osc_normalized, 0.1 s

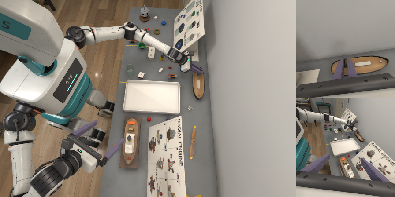R 410 -167 348, 19 73 -65, 97 -24 2, 128. L 758 441 69, 79 15 -60, 21 -98 3, 13. Base. Camera 602 -244 1004, -12 38 -92, 95 31 1

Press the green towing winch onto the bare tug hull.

[0.000, 0.000, 0.000, 0.000, 0.000, 0.000, -1.00, 0.000, 0.000, -0.019, 0.000, 0.000, 0.000, 1.00, 0.000, 0.000, 0.000]
